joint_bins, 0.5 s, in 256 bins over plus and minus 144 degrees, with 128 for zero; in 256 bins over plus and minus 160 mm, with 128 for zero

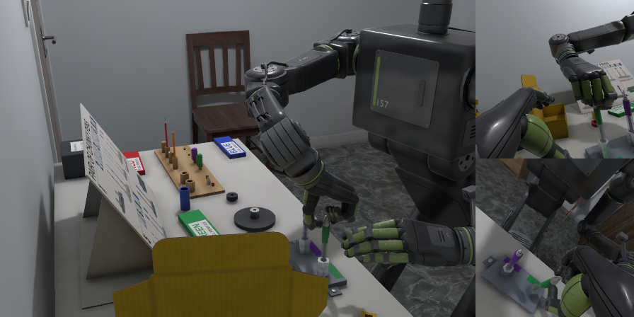R joints 85 -8 -89 55 120 -100 -106, 397 99 119, 0 0 -100, -99 15 0, 8, tips 18 31 107, 18 64 108, 7 43 74, -10 40 66, -22 39 60. L joints -14 13 23 127 83 -58 -26, 397 201 122, 42 -67 -61, -74 14 -66, 96, tips 15 12 123, 21 -106 124, 4 -106 125, -13 -107 122, -28 -104 102. Torso joints 393. Base. Camera 967 656 600, -51 -76 -40, -83 56 -1

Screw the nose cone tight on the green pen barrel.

128 129 128 129 128 129 129 0 128 132 128 128 121 129 128 128 128 128 128 128 128 128 128 128 128 128 128 128 128 128 255 128 128 128 128 128 128 128 128 128 128 128 128 128 128 128 128 128 128 128
